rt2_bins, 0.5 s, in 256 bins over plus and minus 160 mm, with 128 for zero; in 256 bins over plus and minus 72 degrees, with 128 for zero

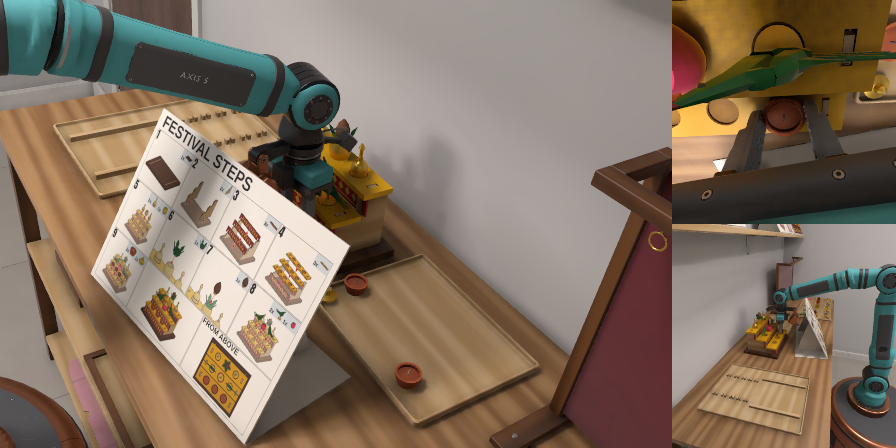R 660 173 851, 0 0 -100, 49 -87 0, 39. Base. Camera 457 -769 1543, 23 78 -59, 97 -21 10

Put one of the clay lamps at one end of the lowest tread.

0 128 128 128 128 128 128 137 128 128 128
